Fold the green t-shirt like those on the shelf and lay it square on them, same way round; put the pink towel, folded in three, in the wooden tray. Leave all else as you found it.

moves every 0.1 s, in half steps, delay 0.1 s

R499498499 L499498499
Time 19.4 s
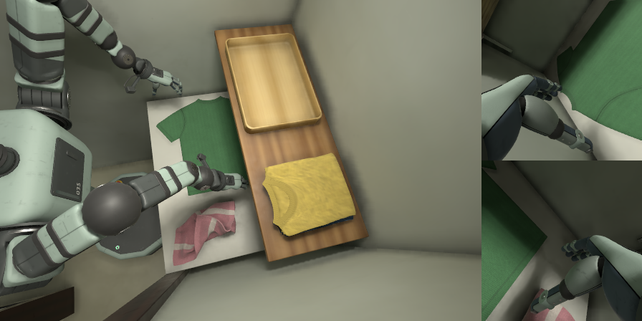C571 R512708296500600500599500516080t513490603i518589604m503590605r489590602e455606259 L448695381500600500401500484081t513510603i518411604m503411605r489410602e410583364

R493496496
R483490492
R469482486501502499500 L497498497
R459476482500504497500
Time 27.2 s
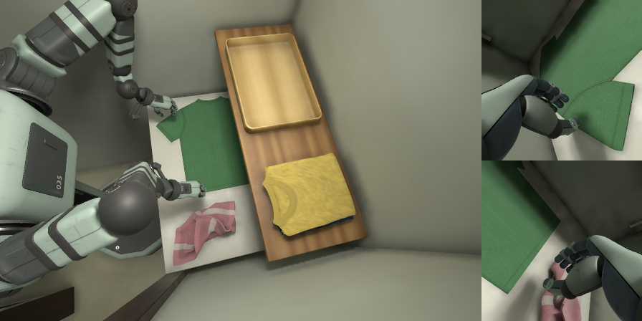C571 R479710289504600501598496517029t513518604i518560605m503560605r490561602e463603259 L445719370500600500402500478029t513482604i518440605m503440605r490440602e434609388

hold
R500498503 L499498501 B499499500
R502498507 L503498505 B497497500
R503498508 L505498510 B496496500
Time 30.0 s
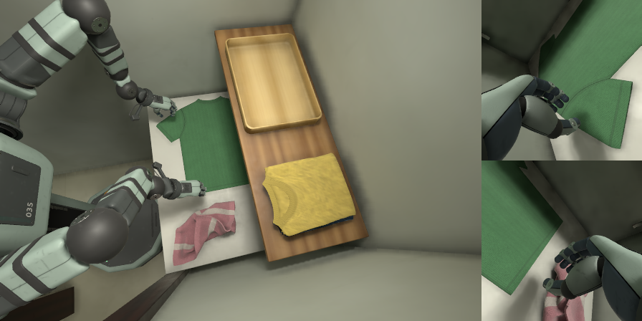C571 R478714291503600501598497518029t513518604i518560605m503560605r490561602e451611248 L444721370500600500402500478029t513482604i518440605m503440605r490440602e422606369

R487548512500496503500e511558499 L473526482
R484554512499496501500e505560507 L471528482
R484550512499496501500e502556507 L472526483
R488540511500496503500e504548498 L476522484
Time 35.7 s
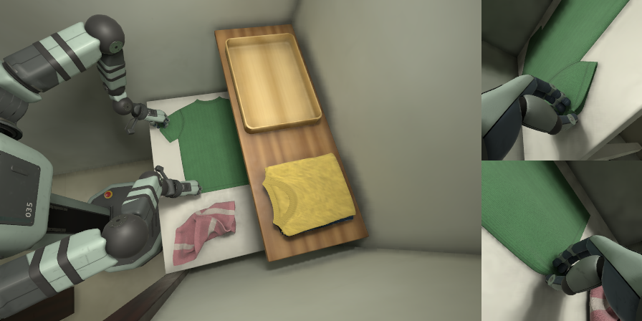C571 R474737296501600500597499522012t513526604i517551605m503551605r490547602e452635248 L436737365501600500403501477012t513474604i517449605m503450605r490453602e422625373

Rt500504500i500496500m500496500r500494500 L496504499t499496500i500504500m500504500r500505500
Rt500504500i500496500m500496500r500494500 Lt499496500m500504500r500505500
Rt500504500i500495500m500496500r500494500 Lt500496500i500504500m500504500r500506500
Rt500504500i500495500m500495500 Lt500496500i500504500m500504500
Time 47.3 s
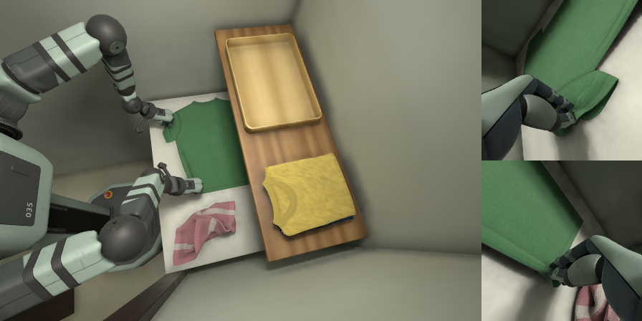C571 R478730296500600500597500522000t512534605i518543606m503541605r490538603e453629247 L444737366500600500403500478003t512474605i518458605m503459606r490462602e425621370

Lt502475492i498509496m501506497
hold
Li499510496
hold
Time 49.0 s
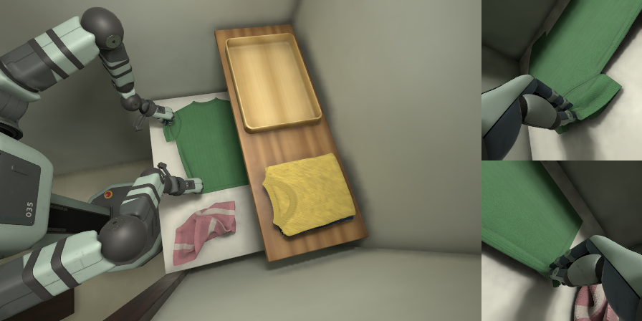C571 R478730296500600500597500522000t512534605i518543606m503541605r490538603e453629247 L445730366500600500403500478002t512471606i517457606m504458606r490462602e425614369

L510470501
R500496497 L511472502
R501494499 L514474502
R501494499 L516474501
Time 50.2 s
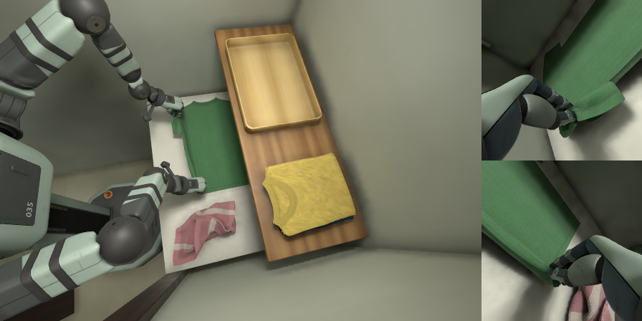C571 R481727297500600500597500522000t512534605i518543606m503541605r490538603e453627246 L457716369500600500403500478002t512471606i517457606m504458606r490462602e424600363

R510496501 L527492506
R510496501 L529492504
R508498500 L529492504
R508498500 L527494506
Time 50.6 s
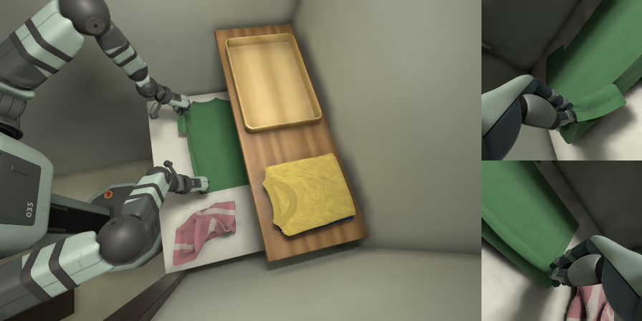C571 R484727297500600500597500522000t512534605i518543606m503541605r490538603e453627246 L464714371500600500403500478002t512471606i517457606m504458606r490462602e426598361

R510498501 L526498504
R510500501 L526500504
R510502501 L527504506
R510502501 L527508506
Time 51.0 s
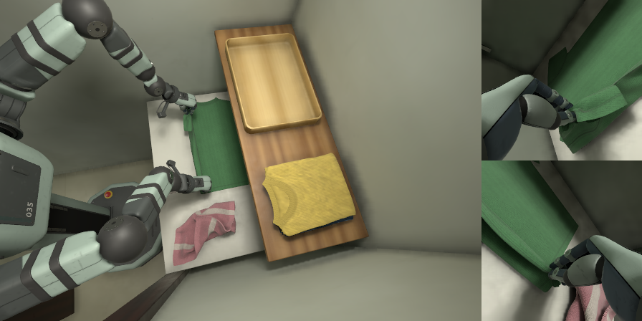C571 R487727298500600500597500522000t512534605i518543606m503541605r490538603e453628247 L471714372500600500403500478002t512471606i517457606m504458606r490462602e427600360

R507502501 L526510504
R507504501 L524512503
R508504500 L521514503
R507506498 L521516503
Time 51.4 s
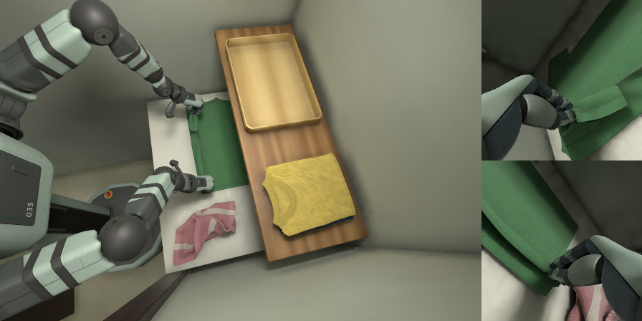C571 R489728298500600500597500522000t512534605i518543606m503541605r490538603e453629247 L476717373500600500403500478002t512471606i517457606m504458606r490462602e429603359

R506506500 L521516503
R504506501 L520518505
R506506500 L519520503
R504506498 L517520502
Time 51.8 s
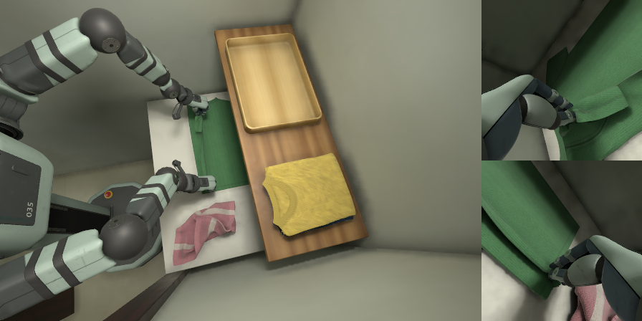C571 R491730299500600500597500522000t512534605i518543606m503541605r490538603e452631248 L481722375500600500403500478002t512471606i517457606m504458606r490462602e431610358

R504506498 L516522503
R503508500 L514522502
R503508500 L513524501
R501508499 L511524502
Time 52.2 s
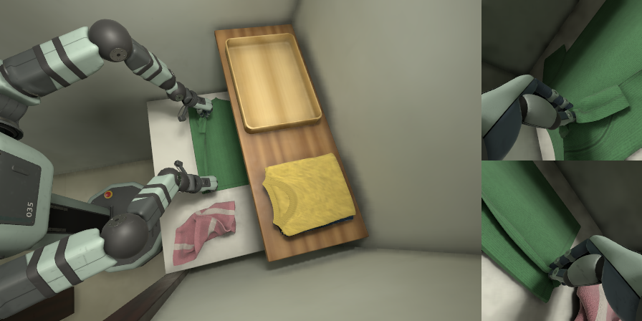C571 R492732299500600500597500522000t512534605i518543606m503541605r490538603e452633248 L485727376500600500403500478002t512471606i517457606m504458606r490462602e433617358

R500508497 L509522502
R500506497 L506518500
R500502497 L504512498
R500502497 L503508497
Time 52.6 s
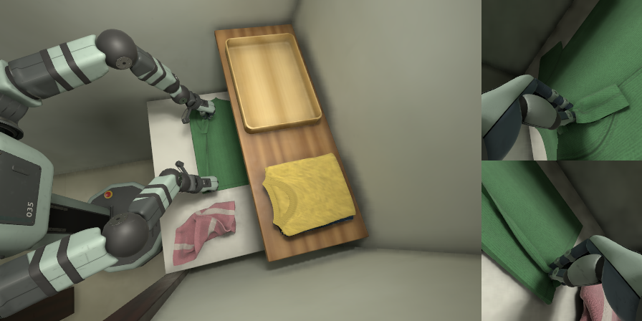C571 R492733299500600500597500522000t512534605i518543606m503541605r490538603e452634249 L487732376500600500403500478002t512471606i517457606m504458606r490462602e434622358

L500504497
hold
hold
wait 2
R499500499t506536479i497478488m502490494r500501500 L500500500t502479492i500510496m500506497r500499500
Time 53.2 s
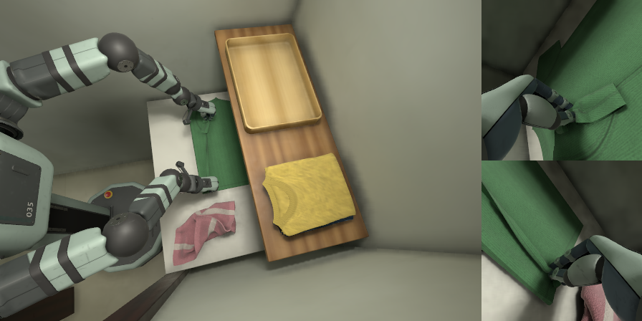C571 R492734299500600500597500522000t512534605i518543606m503541605r490538603e452635249 L488733376500600500403500478002t512471606i517457606m504458606r490462602e434623358

Rt503520490i498491495m501501498r499510501 L503504500t501490496i501500499m500497499r499493501
R501502499t501494498i499511500m500517501r499521501 L503504500t501506499i501487500m500486500r498477502
R503502500501500501500t501481500i500519500m501519501r500523500 L504502498t500514499i500482499m500483499r499478500
R503500500t502477500i500519499m501516499r500515499 L504500498t500517500i499482499m500485499
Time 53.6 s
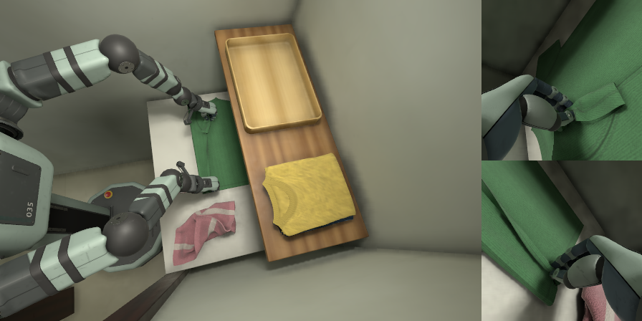C571 R493734299500600500597500522002t512534603i517548606m503550606r489551604e451635249 L489734376500600500403500478009t513472604i518451606m503450606r488449604e434624358

R504498498m501511499r501508499 L506498500t500512500m500489499r502493498
R504498498t500493500i500505499r501504499 L507498501t500505500i500495500r501495499
R503498500m500503500 L506498500t500501500i500499500m500497500
R506498500 L506498500r500498500
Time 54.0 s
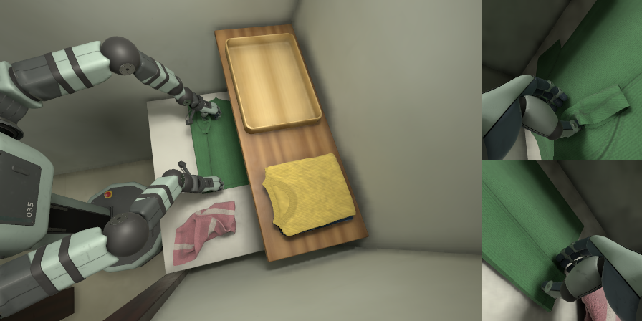C571 R494734300499600500597500522037t513514604i517564605m503564605r490563602e451636249 L490734377500600500403500478037t512486605i518436605m503436605r489436602e434625357

R506498500r500501500 L506498500
R506498500 L506498500
R506498500 L507496498
R506498500 L507496498
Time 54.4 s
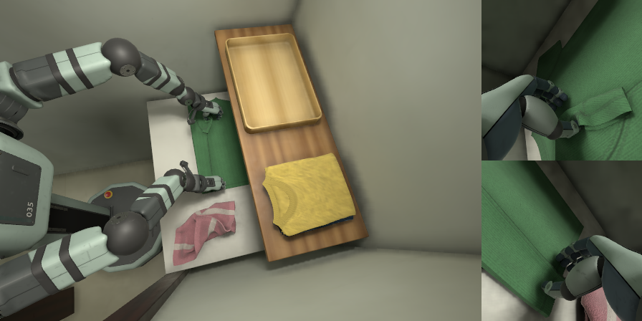C571 R496734300499600500597500522037t513514604i517564605m503564605r490564602e451636249 L492734377500600500403500477037t512486605i518436605m503436605r489436602e434626357

R504498498 L506498500
hold
R500498497
hold
R499498499
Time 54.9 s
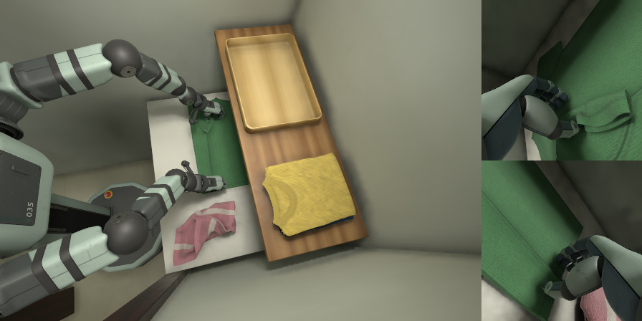C571 R497734300499600500597500522037t513514604i517564605m503564605r490564602e451637250 L493734377500600500403500477037t512486605i518436605m503436605r489436602e434627357

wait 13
R500496497 L503498497
R500492497 L508498497
R501490499 L512498495
R504488498 L515496495500502500500
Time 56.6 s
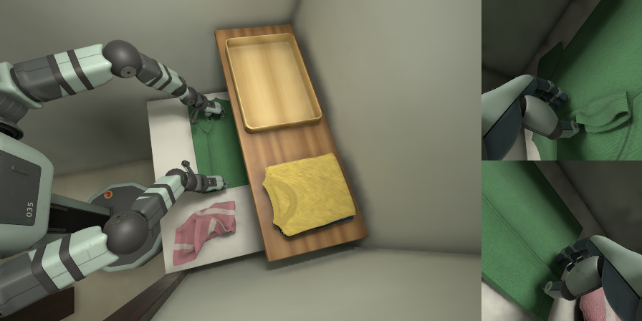C571 R497734300499600500597500522037t513514604i517564605m503564605r490564602e451636250 L495734377500600500403500477037t512486605i518436605m503436605r489436602e435628356

R506484500499500499500 L520496496
R508480500 L524496497
R510480501 L527496500
R511480499 L527496500
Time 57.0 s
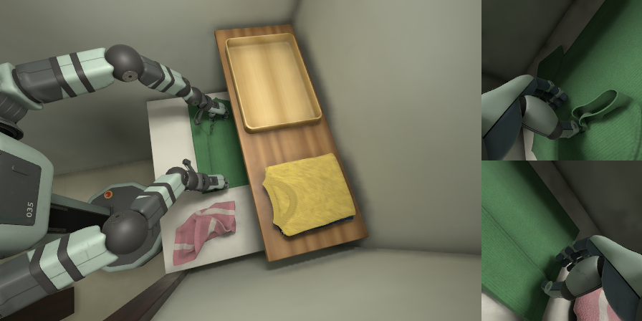C571 R499730301500600500597500522037t513514604i517564605m503564605r490564602e451634250 L500734377500600500402500478037t512486605i518436605m503436605r489436602e435631355

R513480501 L526494501
R513480501 L524490503
R516480503 L521488503
R519480503 L519484503
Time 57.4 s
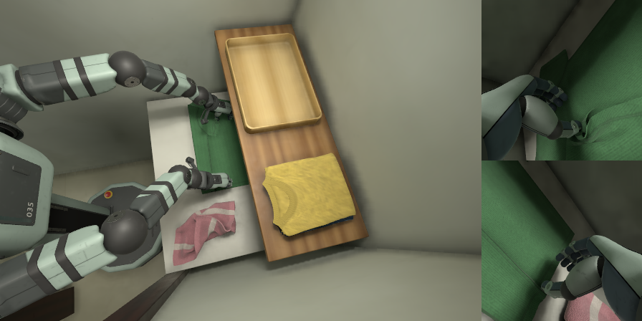C571 R502727301500600500597500522037t513514604i517564605m503564605r490564602e451632250 L506733378500600500402500478037t513486605i518436605m503436605r489436602e435635354

R519484503 L511478502
R518486500 L507472501
R516488501 L503470503
R513490501 L501470501
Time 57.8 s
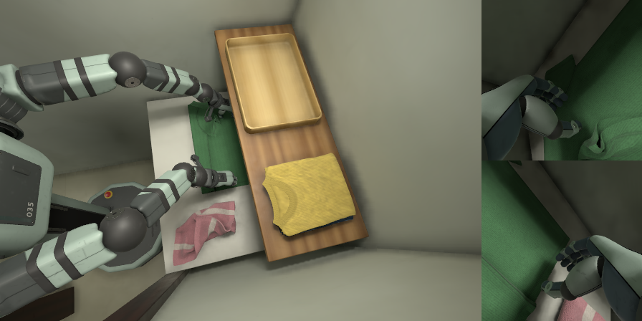C571 R507724302500600500597500522037t513514604i517564605m503564605r490564602e450632251 L509729379500600500402500478037t513486605i518436605m503436605r489436602e435632354

R510492501 L500472500
R506494500 L499476499
R504496498 L496482499
R503498497 L499486499
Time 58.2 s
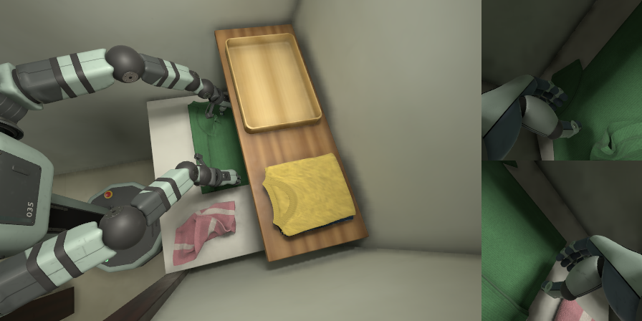C571 R510722303500600500597500522037t513514604i517564605m503564605r490564602e450633252 L509724379500600500402500478037t513486605i518436605m503436605r489436602e436628354

L499490499
hold
hold
hold
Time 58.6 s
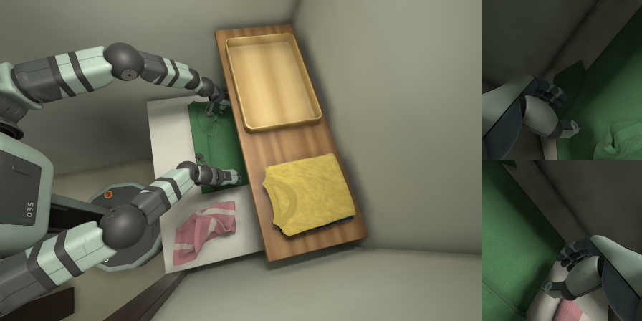C571 R510722303500600500597500522037t513514604i517564605m503564605r490564602e450634253 L509722379500600500402500478037t513486605i518436605m503436605r489436602e435627355

R497498497
hold
hold
L496496496
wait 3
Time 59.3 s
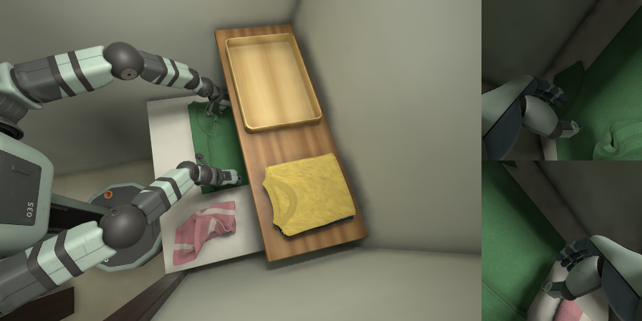C571 R510722303500600500597500522037t513514604i517564605m503564605r490564602e450634253 L509722379500600500402500478037t513486605i518436605m503436605r489436602e435627355

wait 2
Re501510499 Le500508500
hold
Re501508499 Le500508500
Re501506499 Le500506500
